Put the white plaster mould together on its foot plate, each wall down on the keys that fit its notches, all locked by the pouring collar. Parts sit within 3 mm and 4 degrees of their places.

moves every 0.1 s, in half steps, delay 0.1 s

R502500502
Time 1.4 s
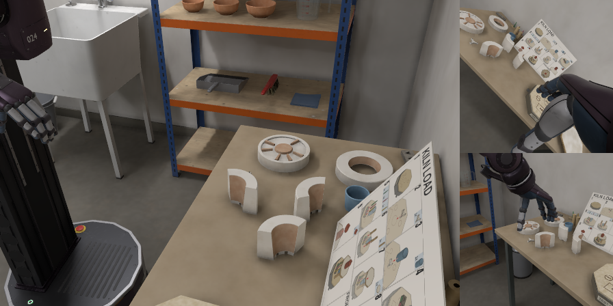C534 R407595410500600500598500480081t513490603i518589604m503590605r489590602l476588586e337509434

B503500501
B511500503
B523499505
B534499507
B544499510
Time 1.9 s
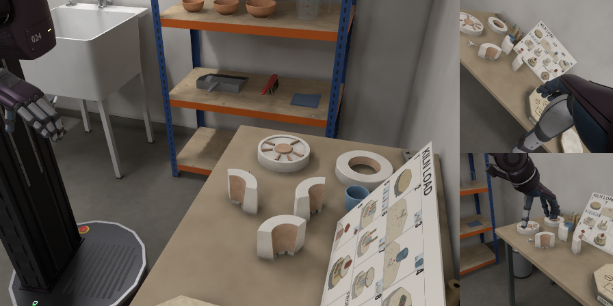C534 R413595410500600500598500481081t513490603i518589604m503590605r489590602l476588586e342509433

B553500512
B559499514
B564499515
B566499515
B566499515
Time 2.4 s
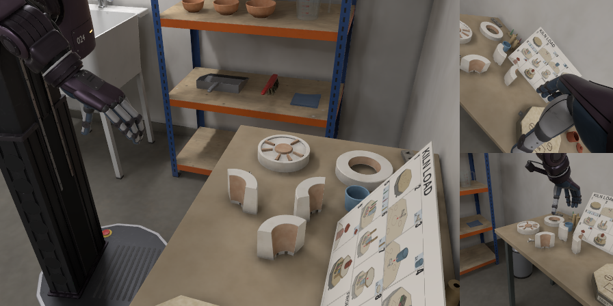C534 R450595407500600500599500486081t513490603i518589604m503590605r489590602l476588586e375509427

B564499515
B562500514
B556500512
B548499511
B538499509
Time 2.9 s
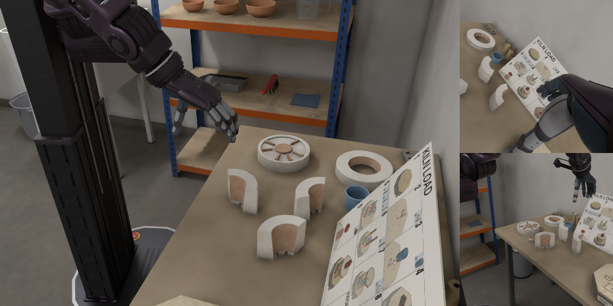C534 R489596407500600500600501491081t513490603i518589604m503590605r489590602l476588586e413509423

B528499507
R491496503 B517500504
hold
hold
hold
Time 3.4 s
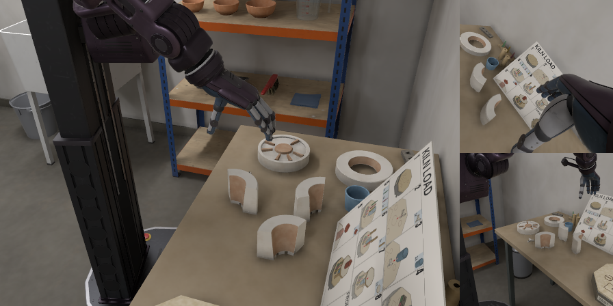C534 R501595407500600500600500493081t513490603i518589604m503590605r489590602l476588586e428509422

hold
hold
hold
hold
hold
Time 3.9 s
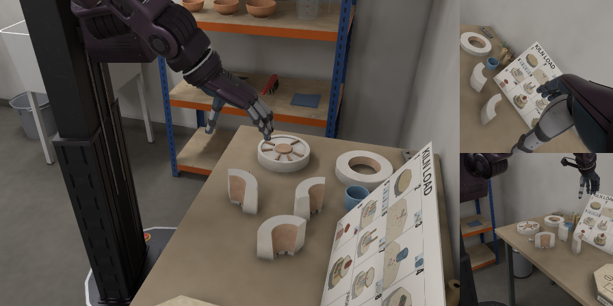C534 R500595407500600500600500493081t513490603i518589604m503590605r489590602l476588586e428509422

hold
hold
Ri501500500r500489501l500497502
Rm501500500r500467495l501480506
Ri502500500m502500500r501449473l505453495
Rr502457459l506449471
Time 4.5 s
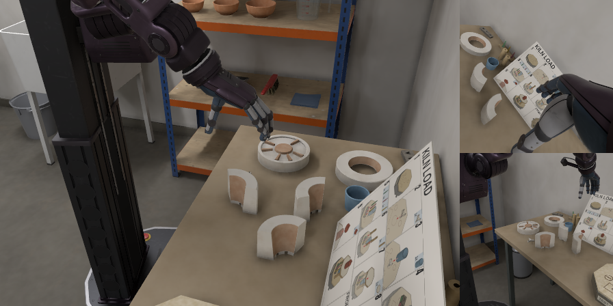C534 R500595407500600500600500493081t513490603i518589604m504590605r489576603l477582589e428509422

Rr502479460l504468461
Rr501495481l501491472
hold
Rr500500498
Rr500500497l500501497
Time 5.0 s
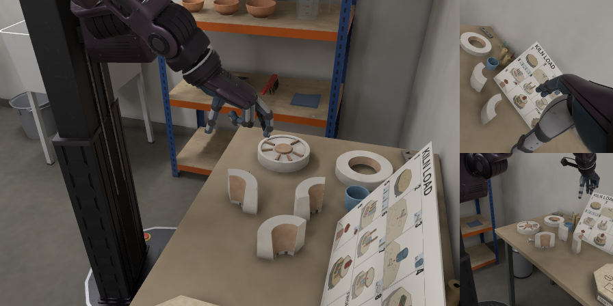C534 R500595407500600500600500493081t513489603i520589604m505590605r492533559l482532553e428509422

R502500498503504494500r500500498l501500498
R505502493506508487500r500500498
R508506487510514479500l500500499
R511510484513518472500
R514516480518524469500
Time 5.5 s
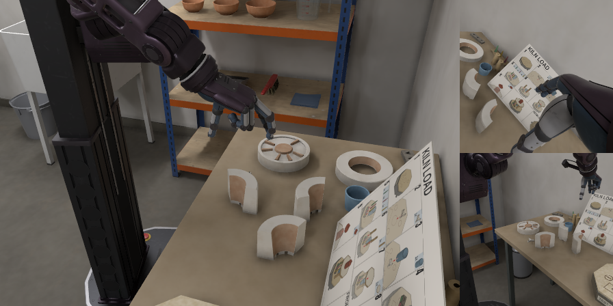C534 R502596405510599505599491486081t513489603i520589604m505590605r492534555l482533551e424513419

R520524479521530465500
R524534480521534465500e470590454
R531548485522536467500e474606451
R538560495523536474500e488616453
R545570510524536480500e512620457
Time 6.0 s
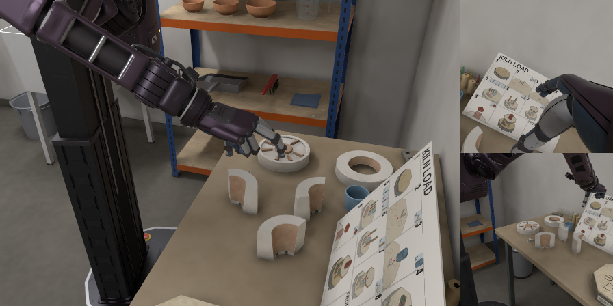C534 R508604401540590515585469458081t513489603i520589604m505590605r492534555l482533550e416532409

R554578530524532490500e533618463
R560582549522526502500e554610469
R563580568516518511500e573598477
R562572584511510520500e588580487
R556564593503502527500e596564495
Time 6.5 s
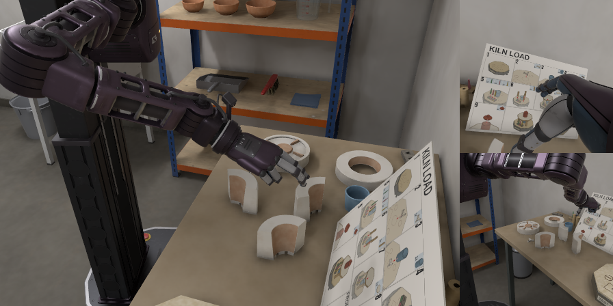C534 R522623411546586521573477435081t513489603i520589604m505590605r492534555l482533550e425559400

R546550594496496532500
R537534588490490533500e596532507
R526522580484488534500e599502512
R519510564478486531500e595476515
R510500548477486528500e582470519
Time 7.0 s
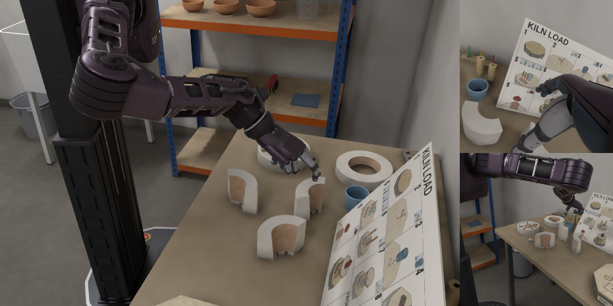C534 R531634431520596517580494440081t513489603i520589604m505590605r492534555l482533550e449570401

R502496535477488526500e564474518
R500492524480490523500e548478515
R498492514485492516500e534482512
R499494508490494510500e521486508
hold
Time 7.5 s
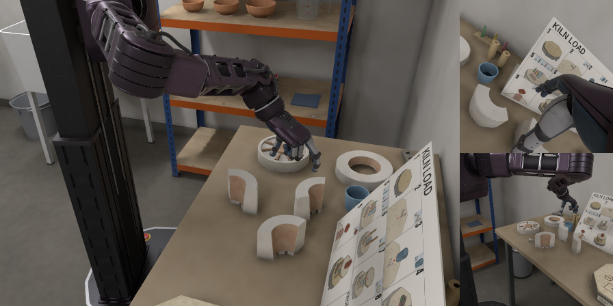C534 R531633437501600502585500448081t513489603i520589604m505590605r492534555l482533550e464564405

R499498504
hold
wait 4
R497498504498500500500
hold
hold
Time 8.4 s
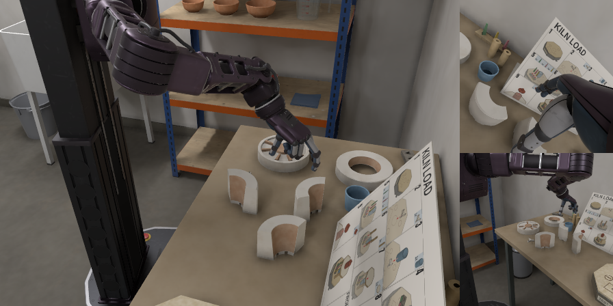C534 R531632438500600500586500449081t513489603i520589604m505590605r492534555l482533550e465563405

hold
R510512512500502500500t500508501i500490501m500492500
R520528524500504500500t500512501i500485501m500488500
R536548539500512500500t500513501m500488500
R544562547500522500500t500505500i500496500m500495500e585526550
R542566546500524500500t500505500i500498500m500495500e580532553
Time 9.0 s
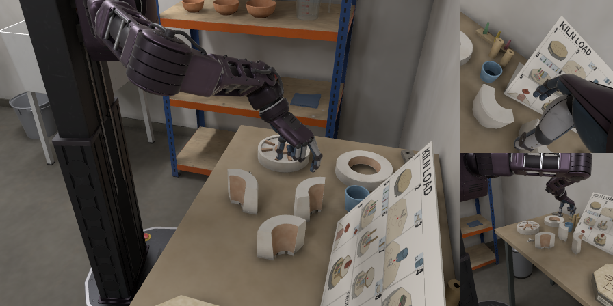C534 R534637441500600500584500446064t513500605i520575605m505579605r492534555l482533550e472565409

R532560536500522500500t500508500i500495500m500496500l501500499e564532550
R518544524500514498500t500502500i500499500m500497500
R508532514t500510500i500495500m500495500r500500499
R503516507t500498500i500502500m500499500r500500501
Rm500501500r500500501
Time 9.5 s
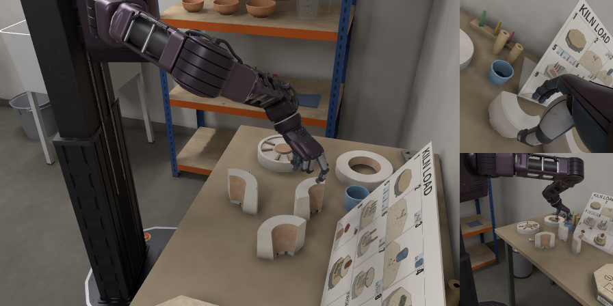C534 R541651449500600500575500434052t513508605i520572605m505573605r492534555l482533550e486572419

R500500502m500502500
hold
hold
R498516502
R495534503
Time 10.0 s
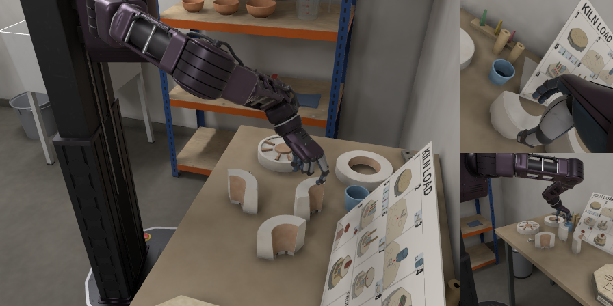C534 R542652449500600500575500434056t513505605i520573605m505573605r492533556l483533550e487572420

R497546504
R497544504
R498536502
R498524502
hold
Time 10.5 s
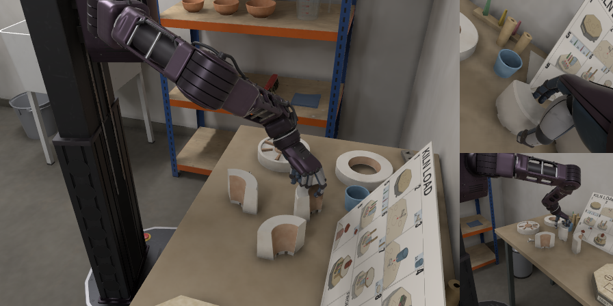C534 R541662449500600500575500434056t513505605i520574605m505573605r492533556l483533550e488578422

R500502502
hold
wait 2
Rt502513500i498487500m498488500
Rt502522501i499493502m497492503
Rt503530496i500484498m499485496
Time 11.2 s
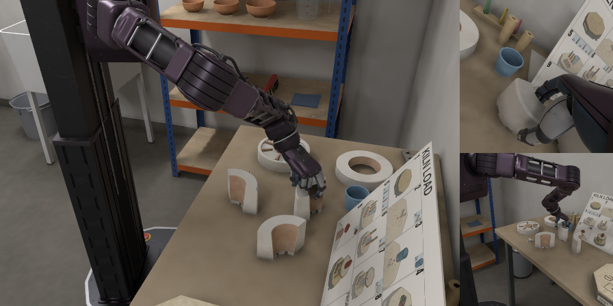C534 R541663449500600500575500434044t513511605i519567606m504568606r492533556l483533550e488579422

Rt504530493i500485497m500485495
Rt504532488i500484497m501485495
Rt503532487i499485496m500486494
Ri500485496m500486494
Ri499484496m500485494
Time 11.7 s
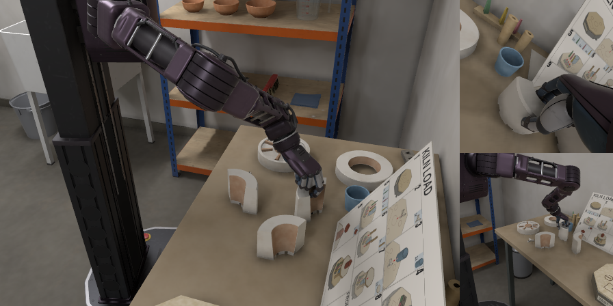C534 R541663449500600500575500434026t516524606i519563606m503562605r492533556l483533550e488579422

hold
hold
R497474504
R499450506500496500500e496464487
R498434512500474500500
R498436522498452500500
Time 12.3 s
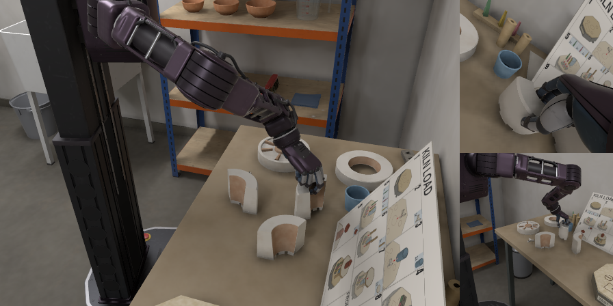C534 R541659449500600501576500435026t516524606i519563606m503562605r492533556l483533550e488577421

R495448528498438500500
R497460530500436500500
R496472532500436500500
R498476536500436500500
R497482538500434500500
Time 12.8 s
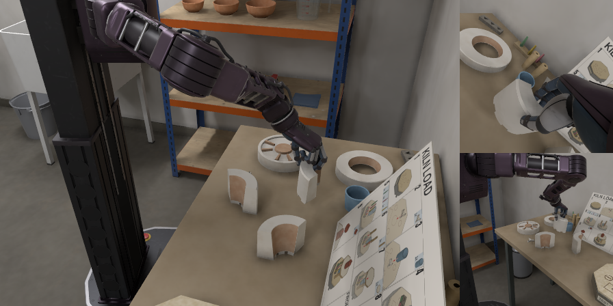C534 R541648455500600500597500476024t518525605i519562606m503561604r492533556l483533550e482568415

R497484540500436500500e493488495
R497486540500436500500e493494495
R496488542500436500500e502488500
R497492540502436500500e509486506
R495494542502434500500e518486511
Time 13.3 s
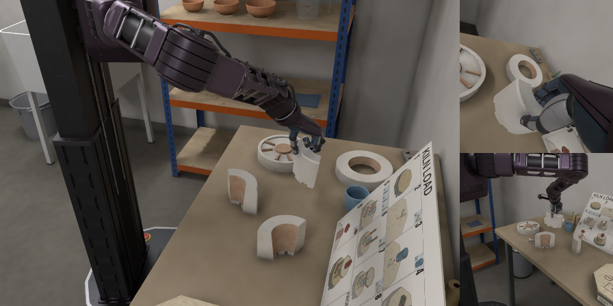C534 R541645465499600500595501531024t518525605i519562606m503561604r492533556l483533550e481565414

R496494542500436500500
R497496540498438500500e523490518
R499496540498438500500e516516513
R495500540500438500500e510540510
R495498542502436500500
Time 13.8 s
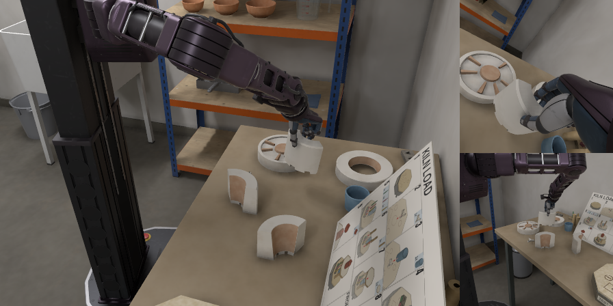C534 R540644474499600499566502575024t518525605i519562606m503561604r492533556l483533550e486563418

R494498544502434500500
R494500546502434500500
R494500544502434498500
R495502542500436500500
R495504542500434500500
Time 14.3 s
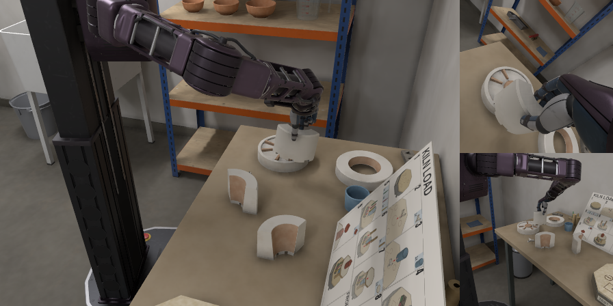C534 R540645484499600500517501598024t518525605i519562606m503561604r492533556l483533550e491574424

R497508540500442500500e541518554
R497512540500450500500
R496516532500466498500
R495522526500480498500
R497518516
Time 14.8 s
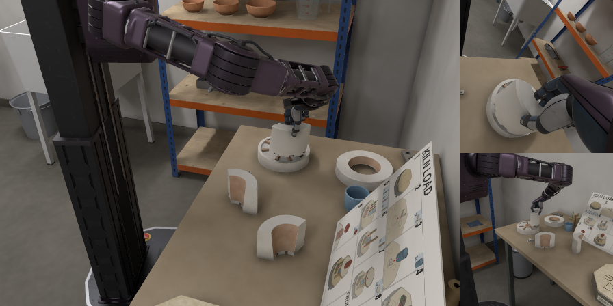C534 R539648493499600500472500596024t518525605i519562606m503561604r492533556l483533550e499579436

hold
hold
hold
R496498501
R494500501503502496500
R492502499506504491500
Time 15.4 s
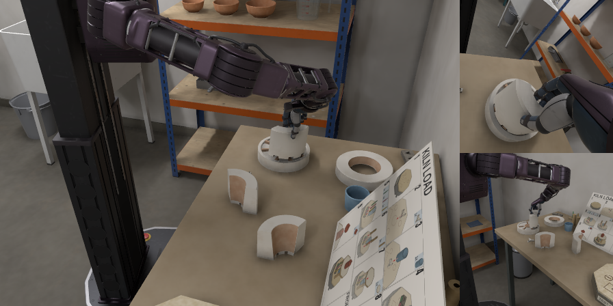C534 R539650495500600500469500595024t518525605i519562606m503561604r492533556l483533550e500581438

R492504499508504489500
R494506499508504489500
R498508502507504493500
R497510504
R499510504
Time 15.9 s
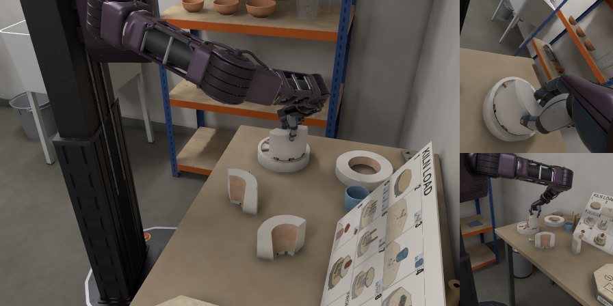C534 R538652494507600505472497596024t518525605i519562606m503561604r492533556l483533550e497583434

R498508502500500498500
hold
hold
Rt500526490i499487497m501488496
Rt500511497i500494499m500495499
Rt500499500i500501500m500501500
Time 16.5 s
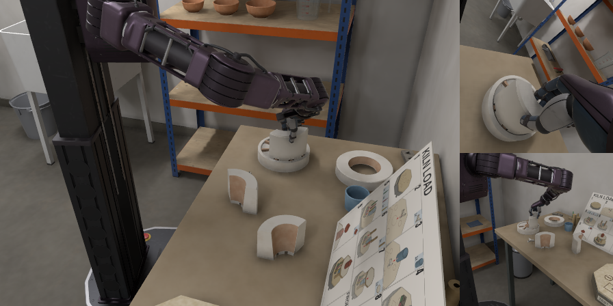C534 R538653495508599506473496596025t519525605i519563606m503561604r492533556l483533550e496584434

Rt500497500i500503500m500503500
Rt500496500i500505500m500504500
Rt497481499i500513500m500515501
Rt496481499i500515500m501516501
Rt495486499i501507499m502509500
Ri501498499m502499499
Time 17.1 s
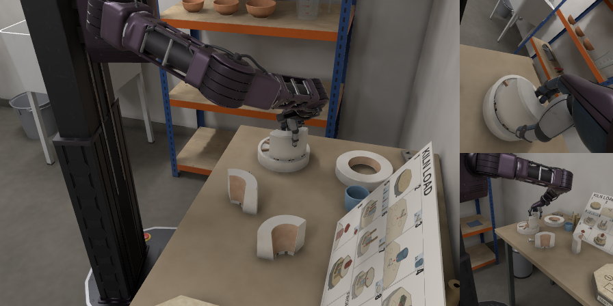C534 R538654495508600506473496596058t516507605i519578606m503577605r492533556l483533550e496584434

R497486504t498499500m501496500
R497464504t499500500
R497442485e494462477
R490428455498500500500e481450458
R482436421496500497500
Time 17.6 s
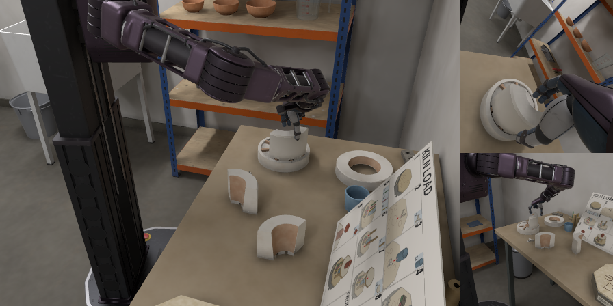C534 R538646493508600506473497596057t513505605i520574605m505574605r492533556l483533550e496580432

R476456396495500493500
R473478381495498493500
R473488377495498493500e430486439
R471494377493500493500e434486448
R473496377494500491500e435488454
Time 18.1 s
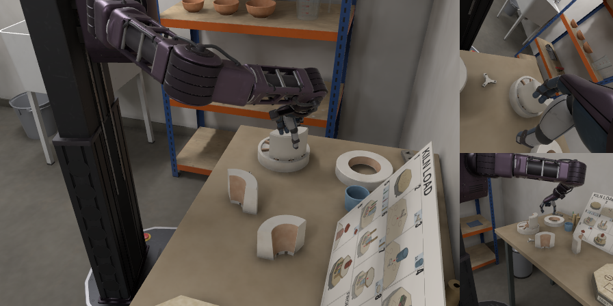C534 R532638466514599502472502596057t513505605i520574605m505574605r492533556l483533550e482573416

R472502375494500491500e436492460
R472506375493500493500e441496467
R473512377493500493500e448496474
R473522377494500491500
R477532392494500491500
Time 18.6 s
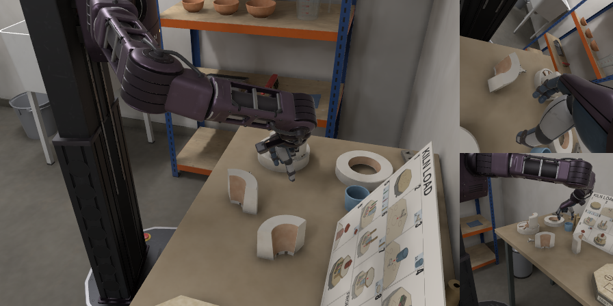C534 R526640435521598498472508596057t513505605i520574605m505574605r492533556l483533550e467571406

R481546415
R488550445494500497500
R495544473
R497530491
R498514500
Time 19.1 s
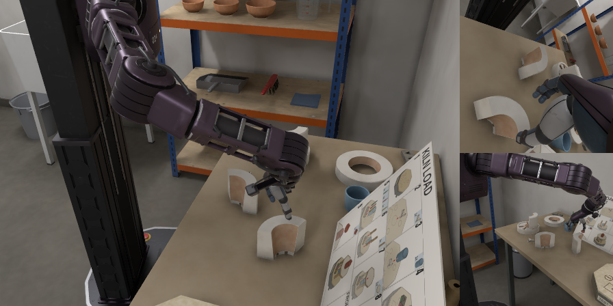C534 R523650418525597495473512595057t513505605i520574605m505574605r492533556l483533550e463574405

hold
hold
R500518502
R498536502
R498548502502500500500
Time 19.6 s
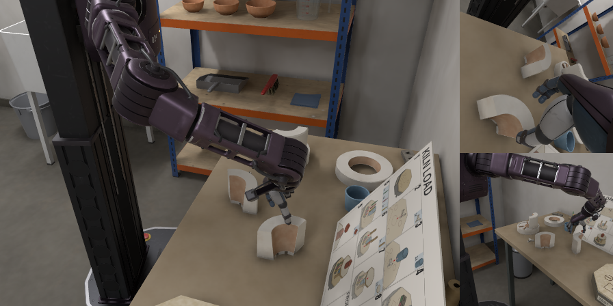C534 R523653418525597494473512595057t513505605i520574605m505574605r492533556l483533550e463576406

R498546502
R500538502
R500526502
hold
Re502496500
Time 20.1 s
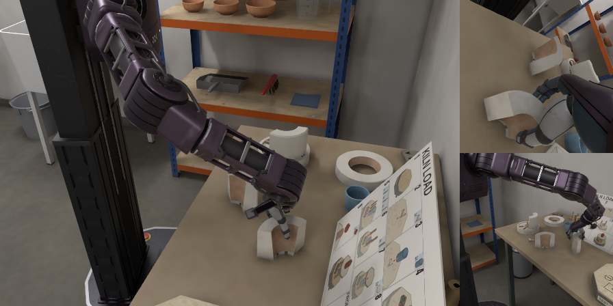C534 R523663418525597496473511596057t513505605i520574605m505574605r492533556l483533550e466581408

hold
hold
hold
Rt501513500i498488500m499488500
Rt502524500i499493502m498492502
Rt503530496i499485498m499485496
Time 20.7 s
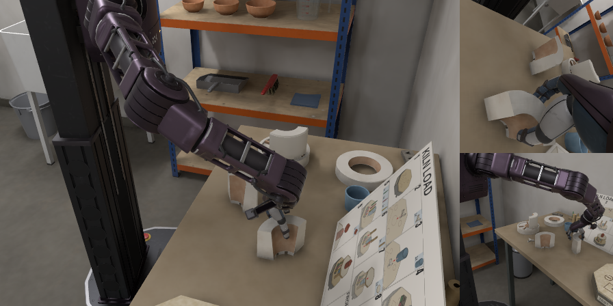C534 R523663418525597495473512596045t514511605i519568605m504568606r492533556l483533550e467581408

Rt504530493i500485497m500485495
Rt504530489i500485497m500485495
Rt503531487i500485496m500486494
Rt502531486
Rt501532486i499485496
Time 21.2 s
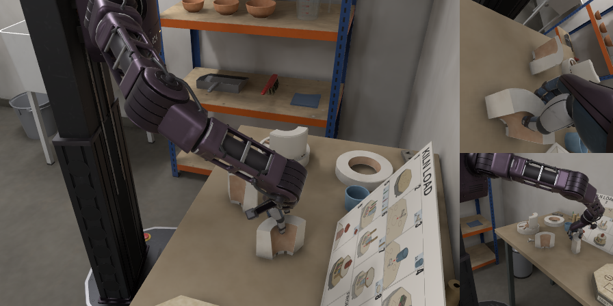C534 R523663418525597495473512596024t516526605i520563605m503561604r492533556l483533550e467581408

hold
hold
hold
R499474504
R497446506500498500500
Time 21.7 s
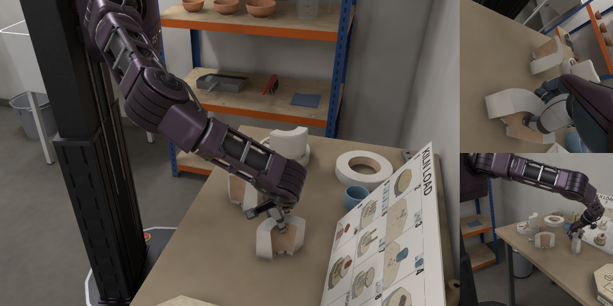C534 R523663418525597495473512596024t515527605i521564605m503562604r492533556l483533550e467581408

R496406511500492500500
R493380525500486500500
R490372547500476500500
R483382570500468500500e482456489
R479406594500464500500e497466495
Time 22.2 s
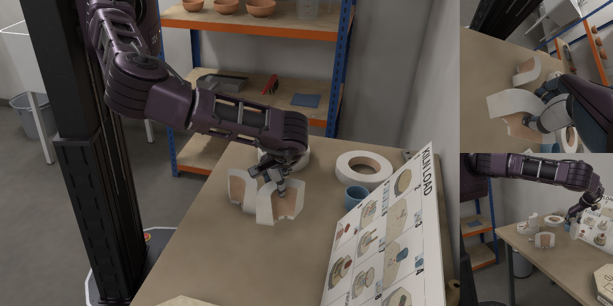C534 R521639424525597498462512592024t516527605i521564605m503562604r492533556l483533550e461572404

R477426614500464500500e512478502
R475454628500462502500e527488509
R472472633502462502500e542492516
R471488637502462500500
R471496639502464500500
